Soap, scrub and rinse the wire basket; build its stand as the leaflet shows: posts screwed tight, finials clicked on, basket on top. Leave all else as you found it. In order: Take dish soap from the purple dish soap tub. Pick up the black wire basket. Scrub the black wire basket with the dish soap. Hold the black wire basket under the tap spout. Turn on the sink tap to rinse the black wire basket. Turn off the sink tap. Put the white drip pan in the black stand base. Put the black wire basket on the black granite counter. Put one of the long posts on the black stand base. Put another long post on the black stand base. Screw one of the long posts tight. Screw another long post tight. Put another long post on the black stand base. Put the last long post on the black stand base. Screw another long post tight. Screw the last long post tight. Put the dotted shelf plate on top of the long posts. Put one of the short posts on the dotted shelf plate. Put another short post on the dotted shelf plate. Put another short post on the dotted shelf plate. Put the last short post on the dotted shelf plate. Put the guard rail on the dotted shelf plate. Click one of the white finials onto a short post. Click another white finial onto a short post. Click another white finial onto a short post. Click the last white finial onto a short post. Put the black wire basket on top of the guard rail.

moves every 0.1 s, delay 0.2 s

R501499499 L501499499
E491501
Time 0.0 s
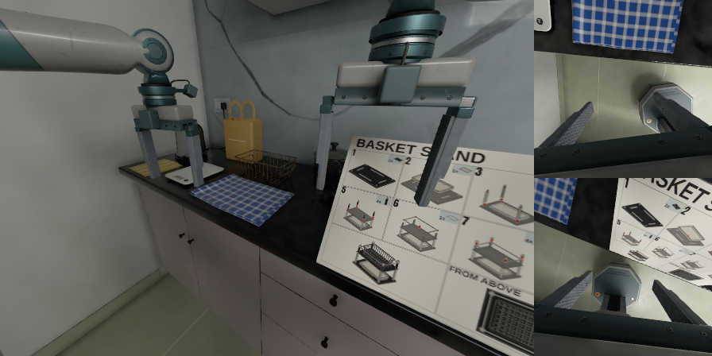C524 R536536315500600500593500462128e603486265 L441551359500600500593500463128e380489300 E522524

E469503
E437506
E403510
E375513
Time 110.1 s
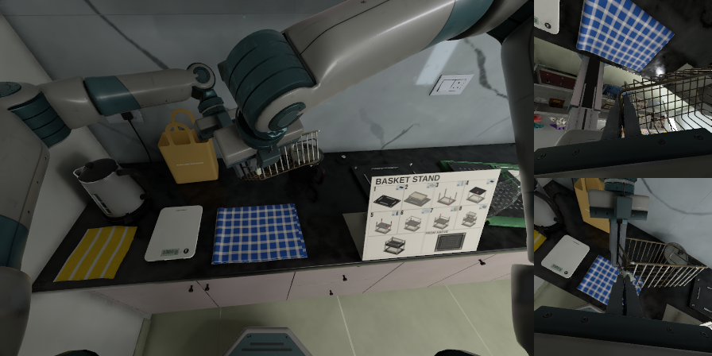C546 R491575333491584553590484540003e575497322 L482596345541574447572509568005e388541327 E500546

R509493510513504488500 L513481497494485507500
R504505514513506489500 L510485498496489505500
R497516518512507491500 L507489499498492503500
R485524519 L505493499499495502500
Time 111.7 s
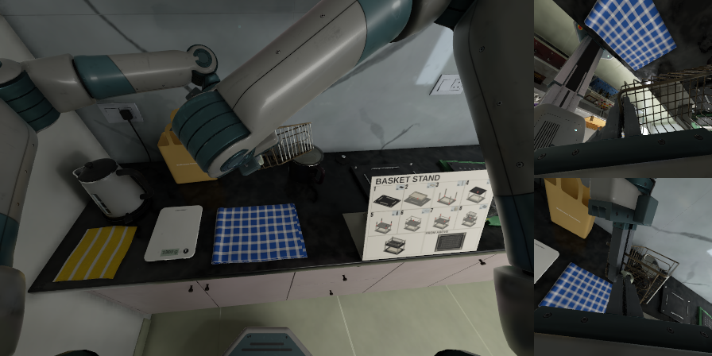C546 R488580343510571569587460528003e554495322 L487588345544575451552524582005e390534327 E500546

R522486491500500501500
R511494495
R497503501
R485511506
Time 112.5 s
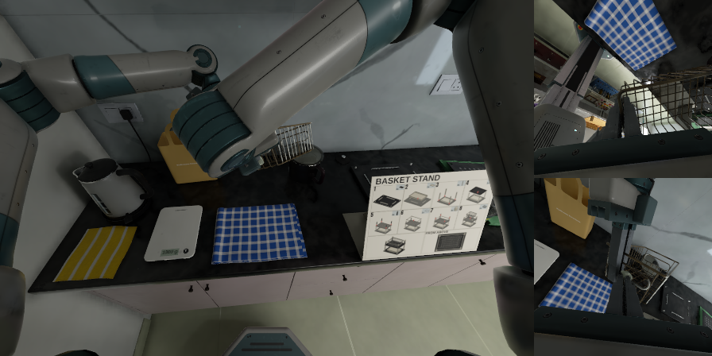C546 R488579343510571569587461528003e554495323 L487588345544575451552523582005e390534327 E500546

R522487491e522490494
R511494495
R496503501
R484511506
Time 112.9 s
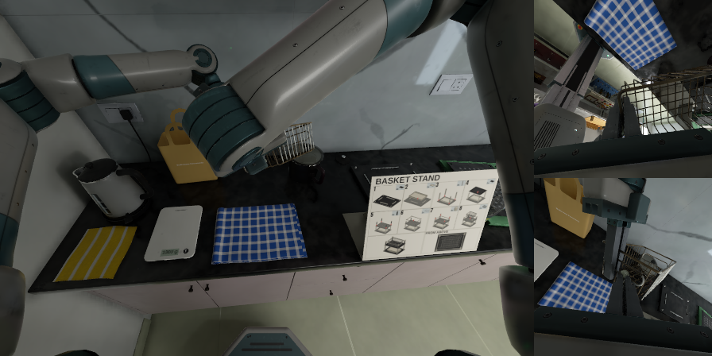C546 R493576341509571570588461529003e558493321 L487588345544575451552523582005e389534327 E500546

R482512507
R493505503
R508495496
R519487491
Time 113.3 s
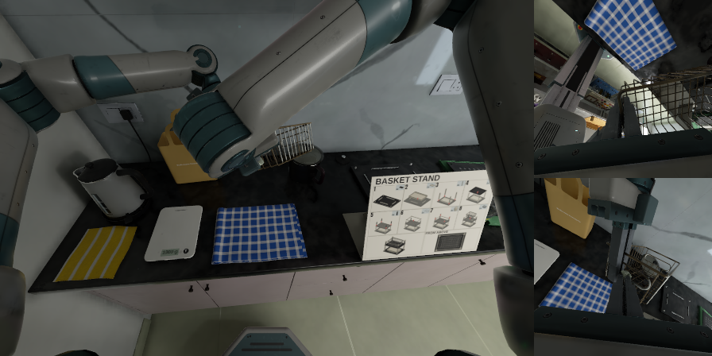C546 R488580343510571569587461528003e554495322 L487589345544575451552523582005e390534327 E500546

R524482489500499501500
R523475488497497503500 L501499498501501499500
R520469487493494505500 L499500499501502499500
R515464484491493506500 L497503499502504497500
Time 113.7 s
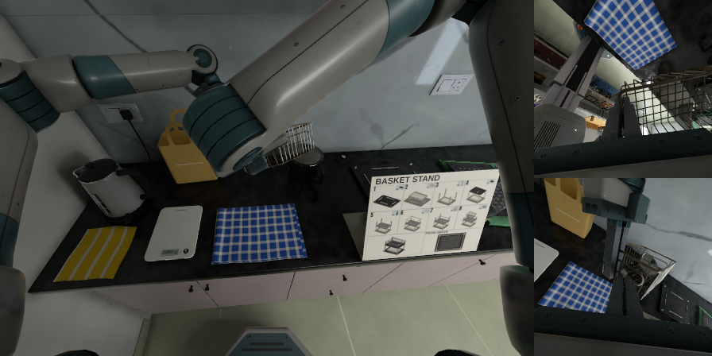C546 R494575340508572569588462530003e561492321 L487588345544575450553523582005e389534327 E500546

R511464481491494506500 L496505499503505497500
R506474484494496505500 L497505499503505497500e501503501
Le502500501
hold
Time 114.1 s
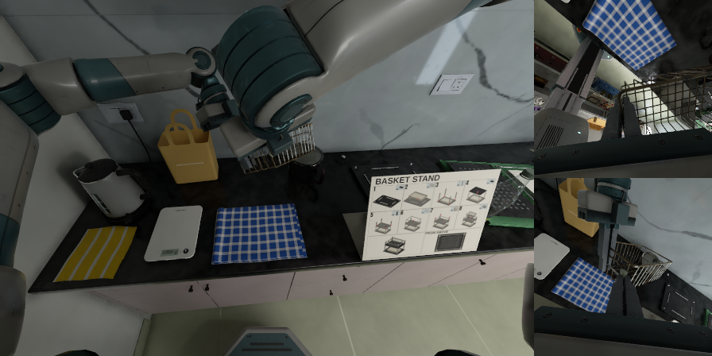C546 R498564335498578562587471539003e577489316 L485590344543575450557520579005e388536327 E500546

L500499499501500500500
R500499499 L500499499
hold
hold
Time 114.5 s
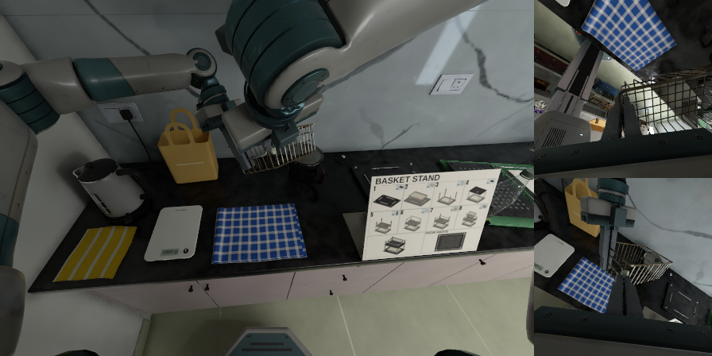C546 R498563335497579561588473540003e579489315 L485590345543575450558520579005e389534327 E500546

R498502500495499503500 L497503499502504497500
R494506502490498506500e517516507 L493509499504509494500
R489510504487500508500e516522511 L489515500506515491500
R487511504486502508500e510522512 L488519501506518490500
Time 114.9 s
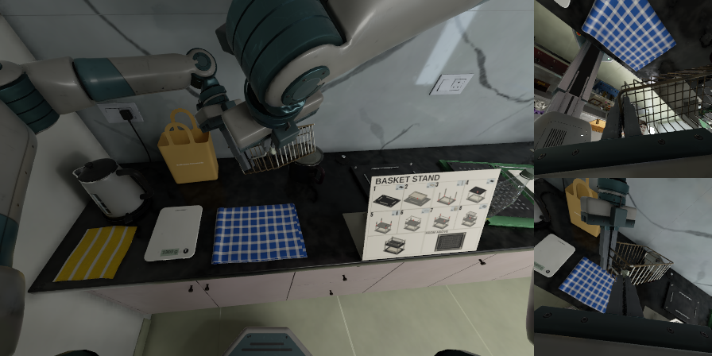C546 R497564335495581558588476542003e581490317 L484591345542575450561517577005e388536327 E500546

R485512502487504508500e504522514 L488520502507520489500
R485510501488505508500e502520513 L488520503506520489500
R486509500490506509500e504519511 L490520504506520489500
R488508501490506511500 L491519506506521490500
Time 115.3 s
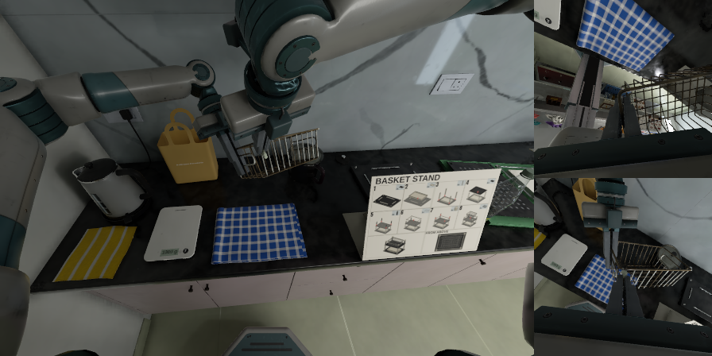C546 R492568336489589545591491541003e583497320 L480598345540574446578504563005e388543327 E500546

R491508503491507513500 L493518509507521491500
R495510507490508514500 L495516513508521492500
R499515513489508515500 L497515516509520495500
R504519518487508515500 L498512517510518496500
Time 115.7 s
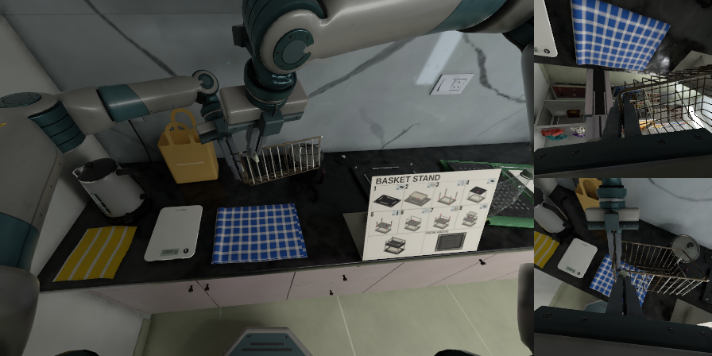C546 R489570338480591536594507534003e586503323 L477604349534574442590491542005e392549330 E500546

R517519520490508513500 L499509517510516498500
R531516518494508511500 L499506517510514499500
R547510513499507507500 L500503513508510500500
R558505509501505503500e559519476 L500500508506506500500
